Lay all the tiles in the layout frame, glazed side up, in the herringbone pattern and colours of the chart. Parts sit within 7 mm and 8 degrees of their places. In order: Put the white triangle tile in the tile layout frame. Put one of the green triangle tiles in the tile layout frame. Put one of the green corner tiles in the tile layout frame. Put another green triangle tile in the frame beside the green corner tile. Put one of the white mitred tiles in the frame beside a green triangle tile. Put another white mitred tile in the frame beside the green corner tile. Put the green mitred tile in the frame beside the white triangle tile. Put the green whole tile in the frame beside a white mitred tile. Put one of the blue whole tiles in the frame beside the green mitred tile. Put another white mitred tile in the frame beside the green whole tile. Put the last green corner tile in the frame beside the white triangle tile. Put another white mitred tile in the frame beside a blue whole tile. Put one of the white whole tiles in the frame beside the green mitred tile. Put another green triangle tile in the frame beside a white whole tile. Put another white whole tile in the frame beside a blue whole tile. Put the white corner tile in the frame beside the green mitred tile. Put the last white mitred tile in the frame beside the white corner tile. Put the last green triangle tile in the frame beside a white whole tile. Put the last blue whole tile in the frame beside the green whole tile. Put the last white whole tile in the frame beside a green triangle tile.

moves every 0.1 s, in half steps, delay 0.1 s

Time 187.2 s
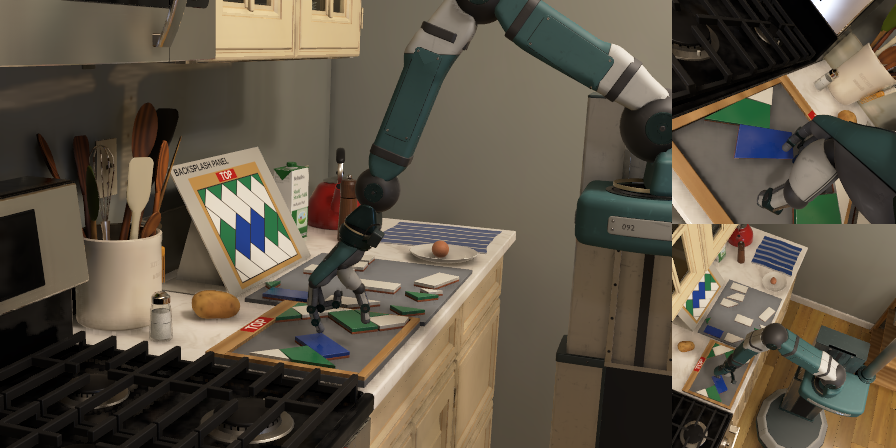C512 R503620629528596499405528515044t515506624i515587626m507544574e556482620

R455508479500492500500
R479506489
R493500495
hold
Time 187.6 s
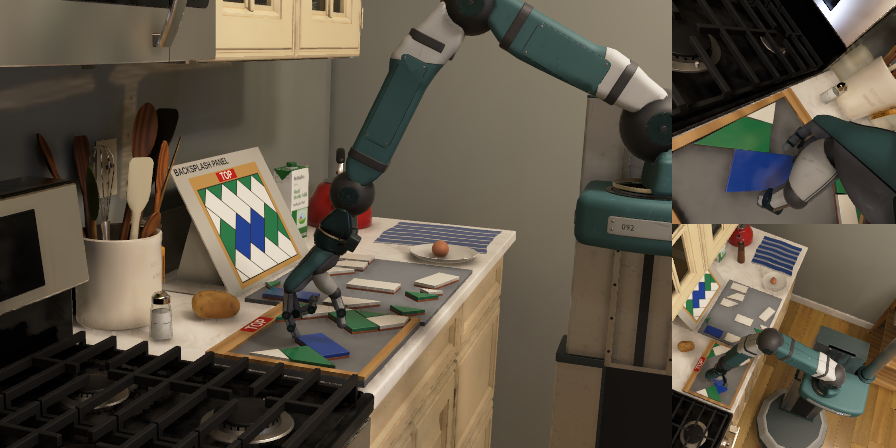C512 R495622626528596500405528511044t515506624i515587626m507544574e552487617

hold
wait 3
R500506500
R500514500
R502518500
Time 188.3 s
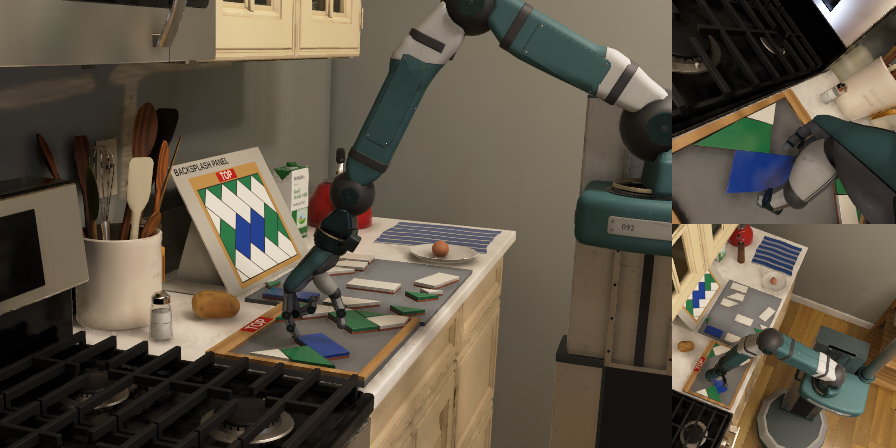C512 R495622625528596500405528511044t515506624i515587626m507544574e552487617

R502514500
R500510500
R500506500
R504504503
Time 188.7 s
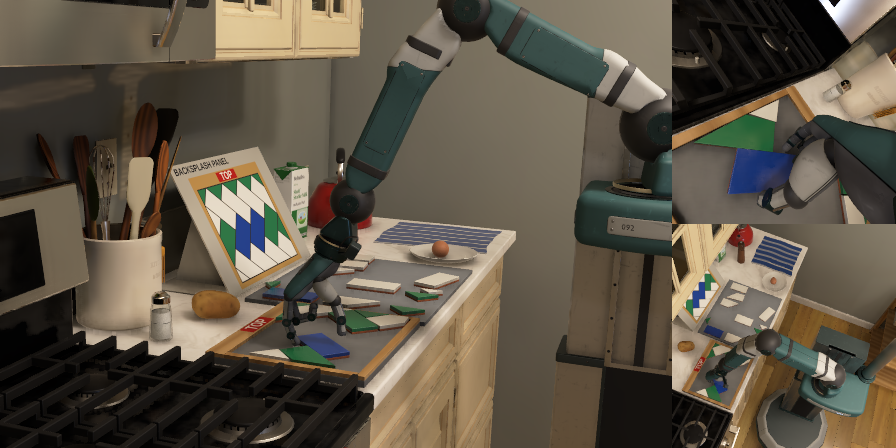C512 R495625625528596500405528511044t515506624i515587626m507544574e550489618

R506500503
R508500503
R508500503500500500500
R507500505
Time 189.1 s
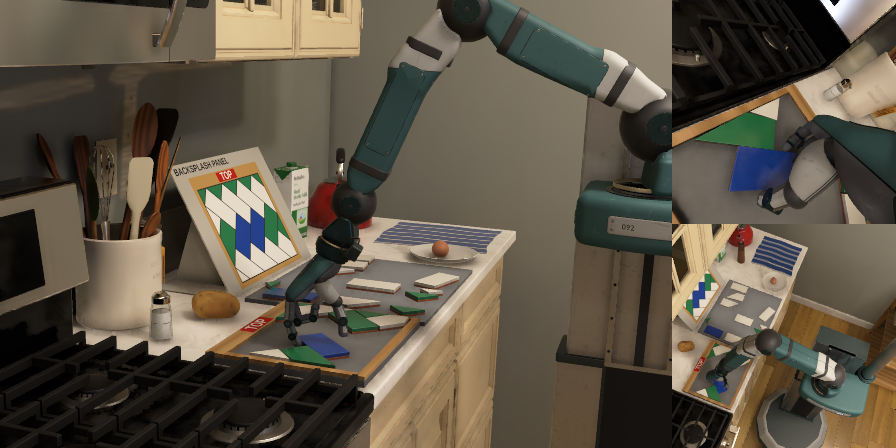C512 R496625626528596500405528511044t515506624i516587626m507544574e551489618

R507500505
Ri499500500
R502500500
R500496500
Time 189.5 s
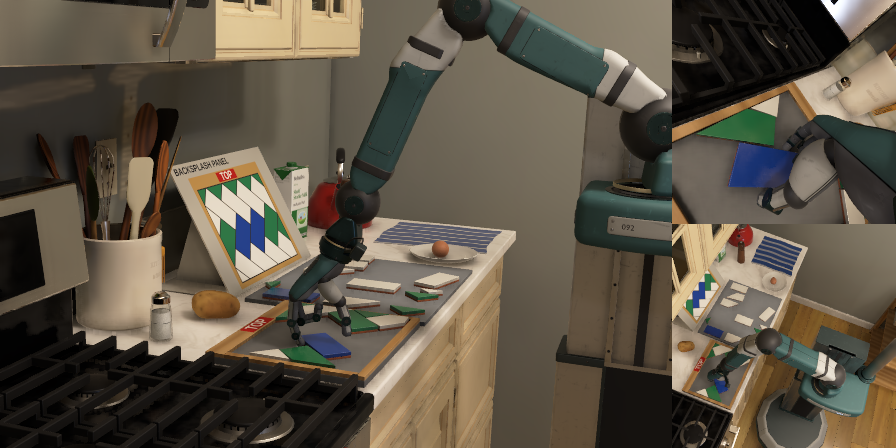C512 R497625627528596501405527511044t515506624i515588626m507544574e551489618

R498492500i500499499
R498482500
R498476500
R500484500i500501501
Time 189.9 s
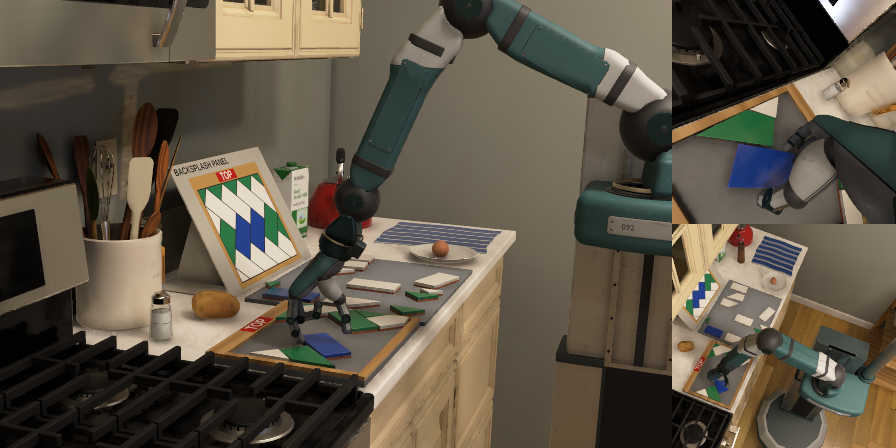C512 R497624626528596501405528511044t515506624i515587625m507544574e552488618

Ri500501501
hold
hold
hold
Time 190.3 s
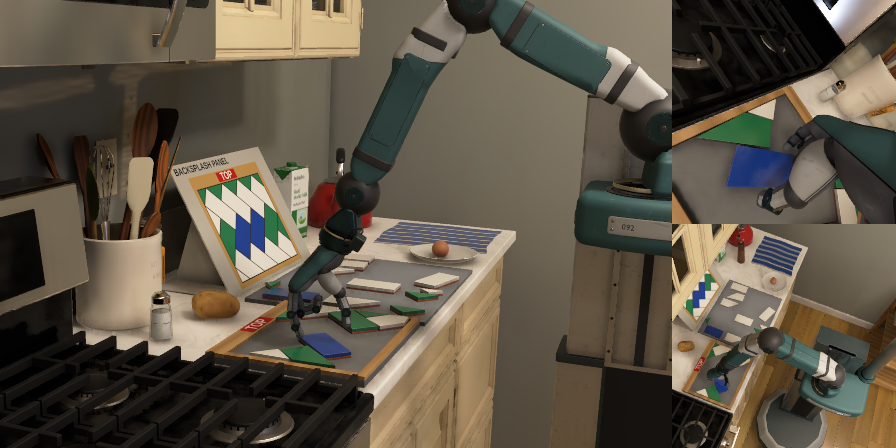C512 R497622626528596501405528511045t515506624i515588626m507544574e553486618

hold
hold
R500496500t500504500i500497500
R500490500
R500488500i500497500
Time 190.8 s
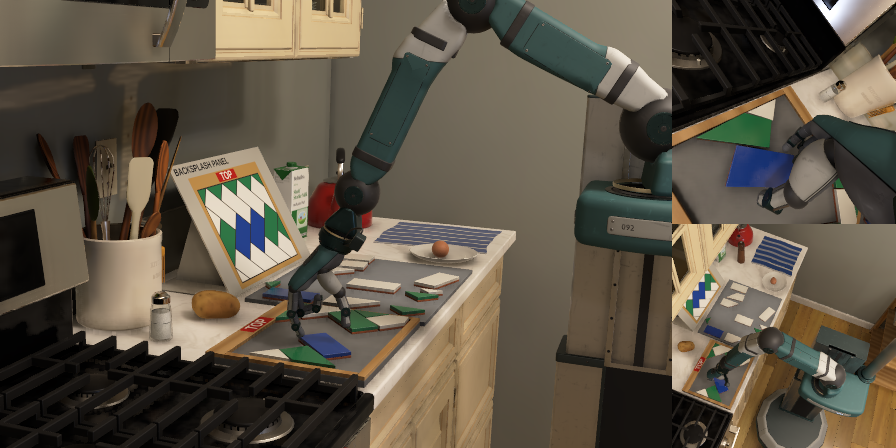C512 R497621626528596501405528511042t515508624i515586626m507544574e553486618

R500490500t500503500i501497500
Rt499500500i500499500
R500498500t500503500i500497500
Rt500499500i499500500
Ri500501500
B501500500
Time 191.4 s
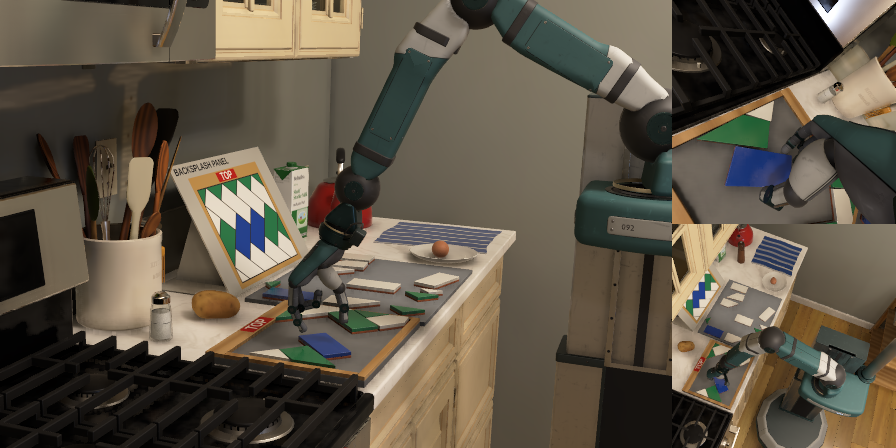C512 R497619626528596501405528511037t515511624i515582626m507544574e554484618

B509500496
B523500490
B538499483
B549499478
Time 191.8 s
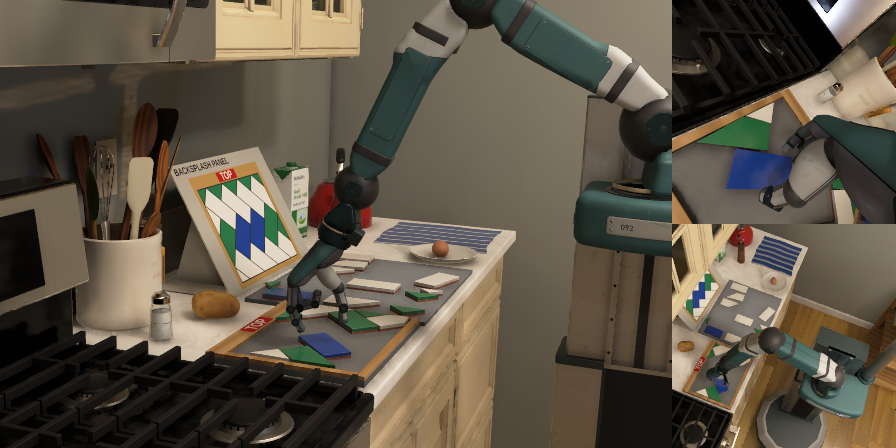C512 R496619625528596500405527512039t515510624i515584626m507544574e552484615

B555499476
B555499477
B550499478
B538499483
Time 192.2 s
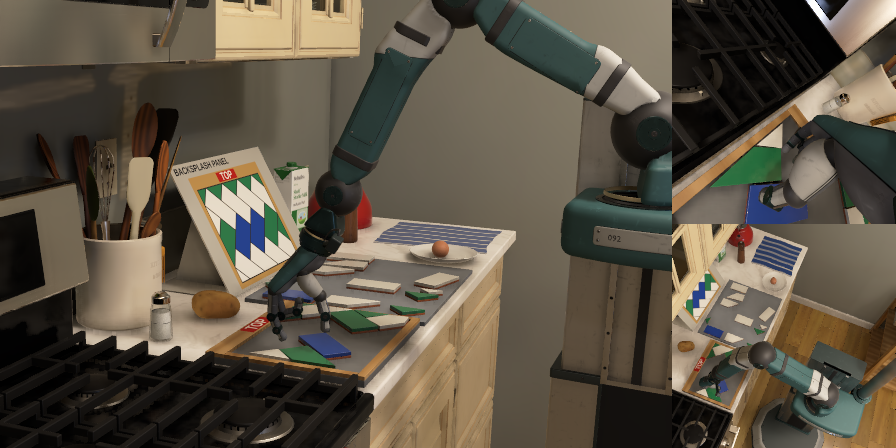C512 R488619613528596498406528519039t515510624i515584626m507544574e544484600

B522500490
B508500496
B500500495
B499500488
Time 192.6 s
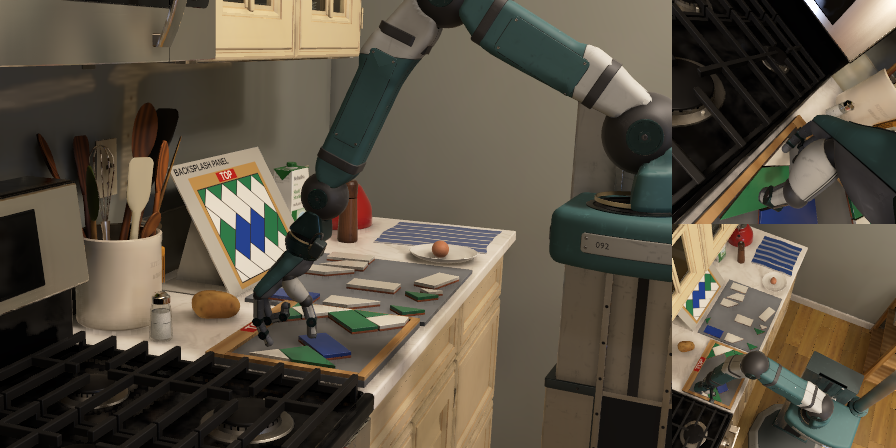C512 R484619607528596498406528522039t515510624i515584626m507544574e539484592

B499500479
B500500472
B500500465
R502500502 B500500459
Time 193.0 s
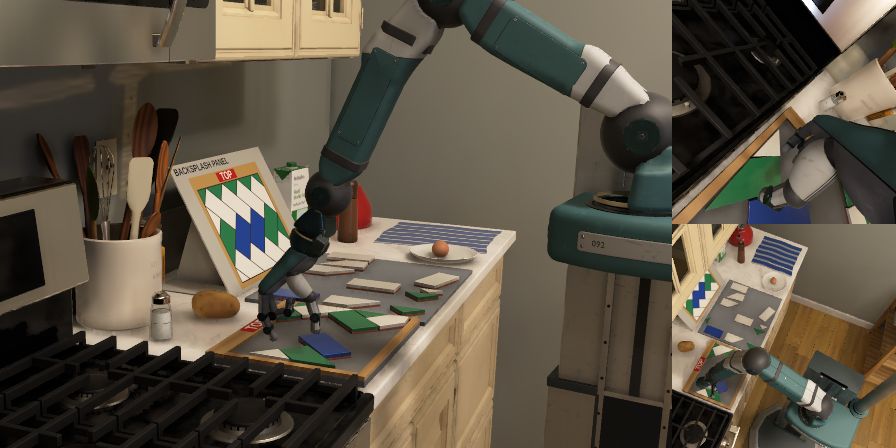C512 R486619614528596496408528527039t515510624i515584626m507544574e540484597

B500500452
B500500446
B500500440
B500500435
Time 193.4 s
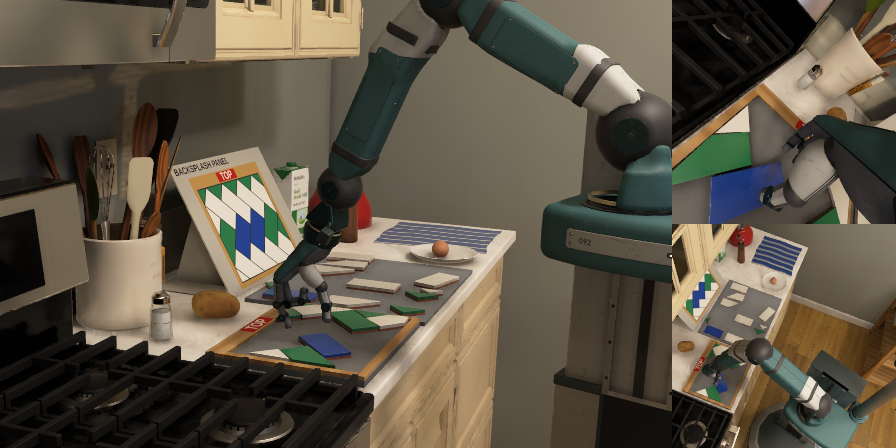C512 R491619632527596492412528539039t515510624i515584626m507544574e542484607

B500500431
B500500427
R502500502 B500500423
B500500420
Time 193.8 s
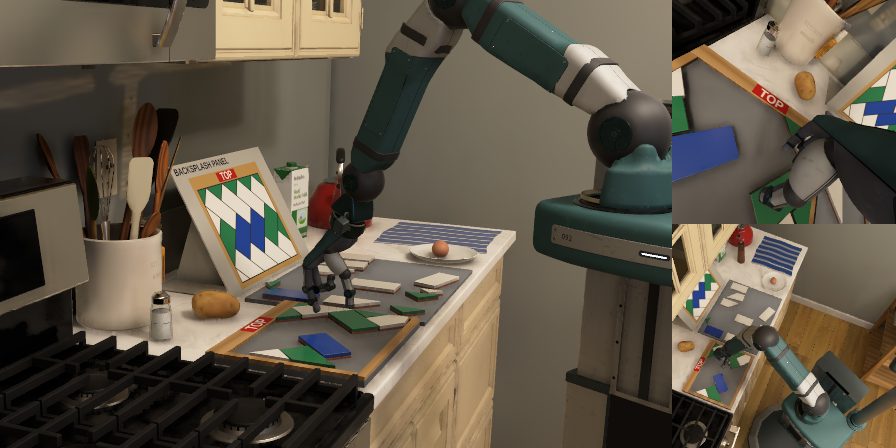C512 R503619656525596487422528556039t515510624i515584626m507544574e548484621

B500500417
B500500415
B500500414
B500500413
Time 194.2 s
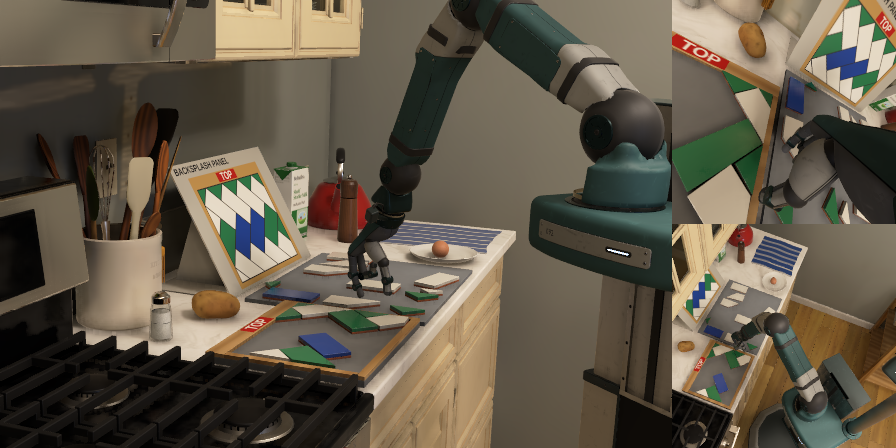C512 R524620680521596482438528573039t515510624i515584626m507544574e559485636

B500500413
B500500413
B500500414
B500500416
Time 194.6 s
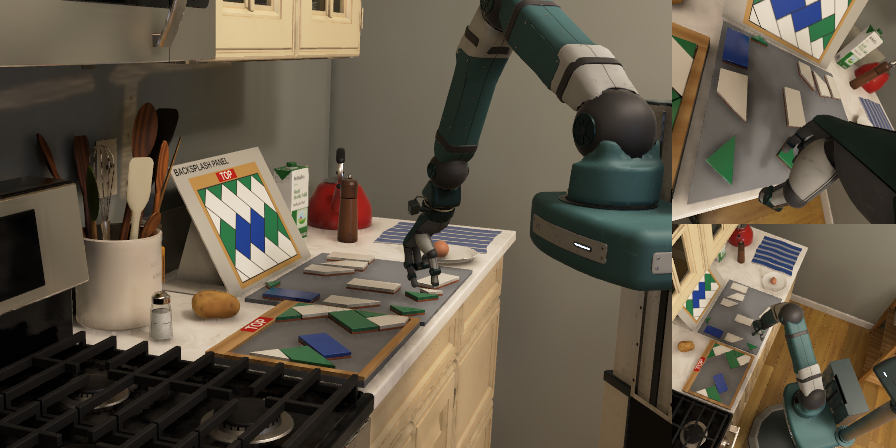C512 R552620700516596477458528587039t515510624i515584626m507544574e574485648

B500500418
B500500422
B500500426
B500500429
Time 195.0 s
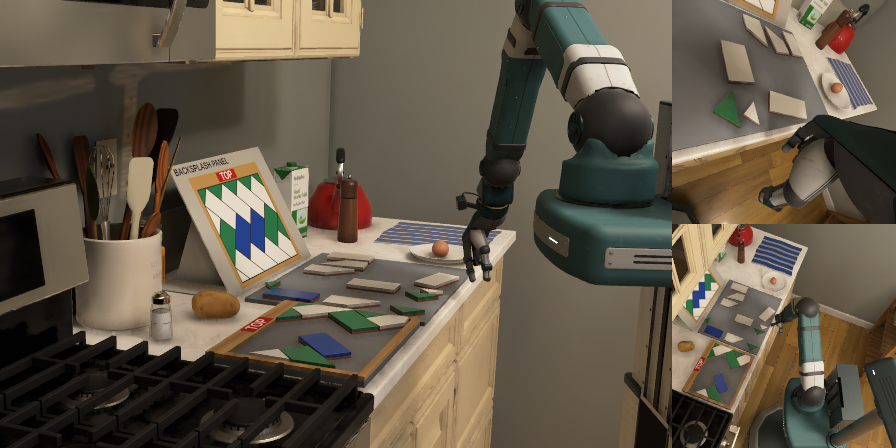C512 R581620712510596474480528594039t515510624i515584626m507544574e591485655

B500500434
B500500439
R498500500500500500500 B500500445
B500500450
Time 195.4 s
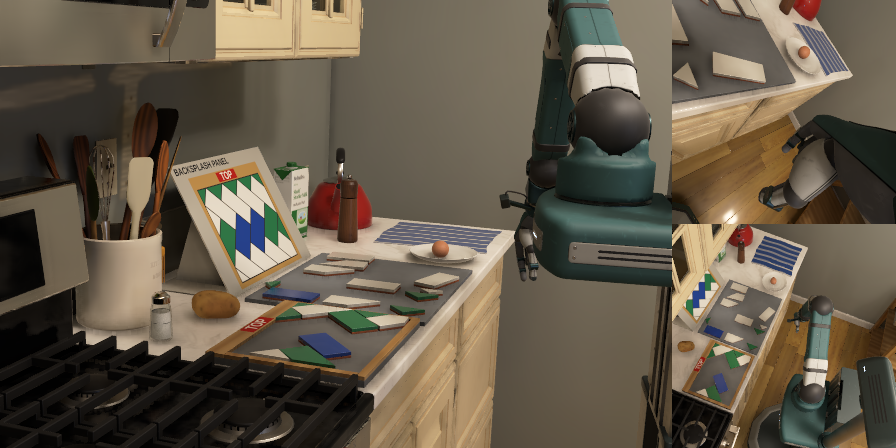C512 R607620716504596472499528596039t515510624i515584626m507544574e605485659

B500500457
B500500464
B500500471
B500500478
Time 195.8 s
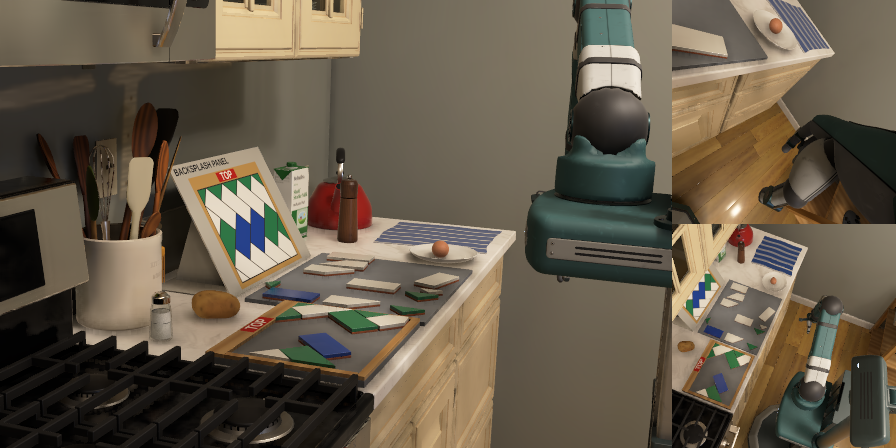C512 R624620716501596472511528595039t515510624i515584626m507544574e615485659

R498498500 B500500485
B500500492
hold
R500500500
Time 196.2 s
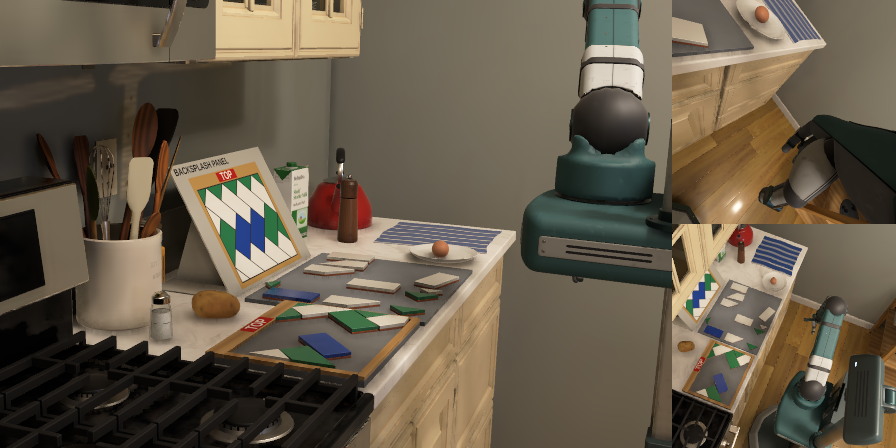C512 R630619715499596472516528595039t515510624i515584626m507544574e619484659

hold
hold
R479496507504500501500
R455492515506500503500
R421492526511500506500
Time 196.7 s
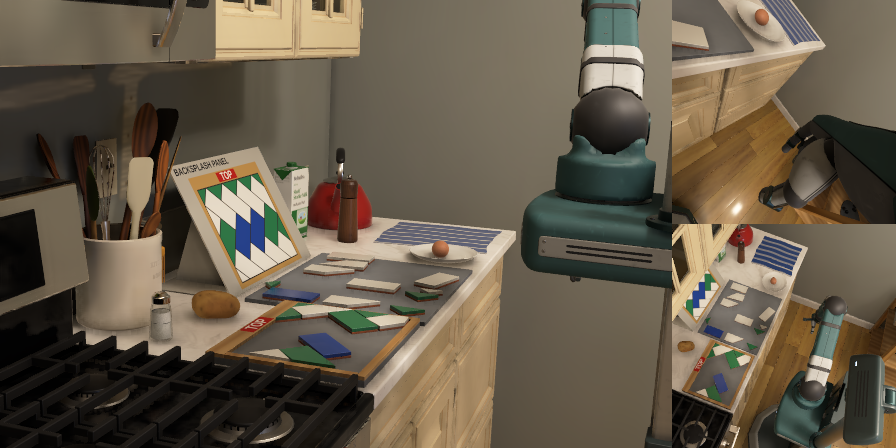C512 R627619716499596474516526595039t515510624i515584626m507544574e618484659

R395496537515502508500
R378500542517502511500
R372500545518502513500
R368500547518504515500
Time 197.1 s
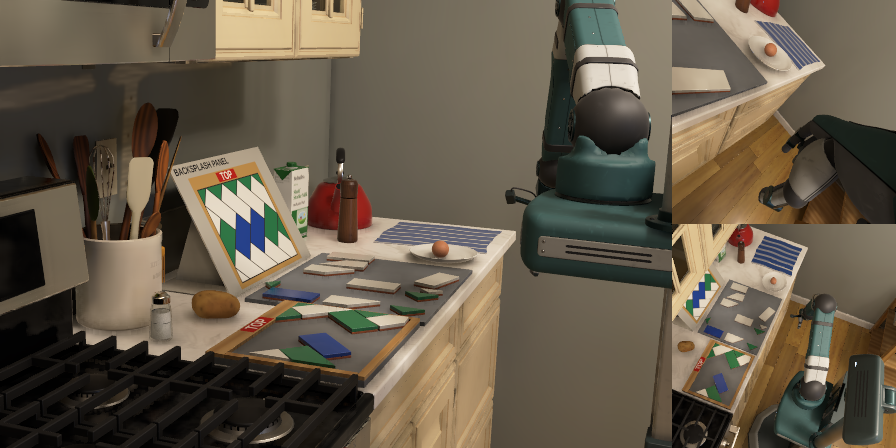C512 R605618724492598484515517597039t515510624i515584626m507544574e607484661

R368500547518504517500
R368500545515504519500
R368502545515504520500
R366502546515504522500
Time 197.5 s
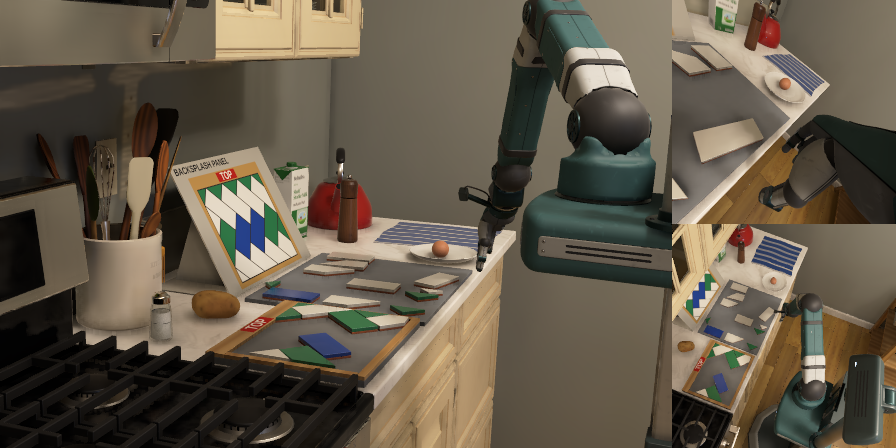C512 R578618735480598495516508598039t515510624i515584626m507544574e594488664

R366502546514504524500
R366502546513506524500
R368506547512506526500
R369510547512506528500
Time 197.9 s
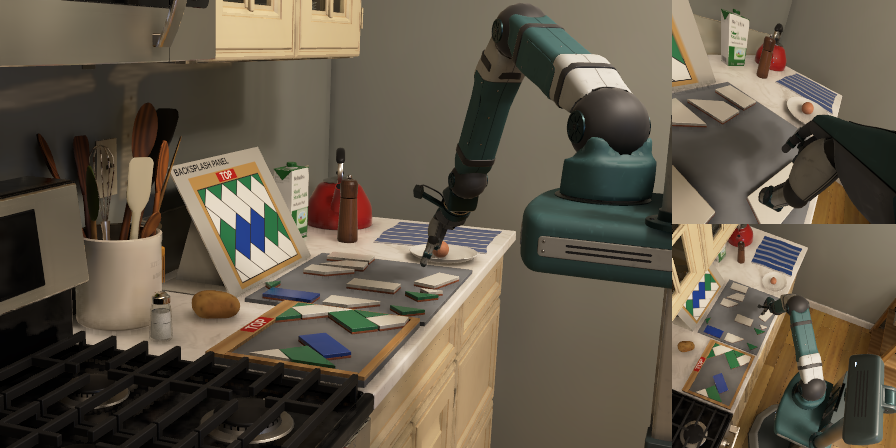C512 R550619745464593505519502598039t515510624i515584626m507544574e581496665

R372516545510506528500
R378520544508506528500
R387522541508506526500
R410518535507506521500
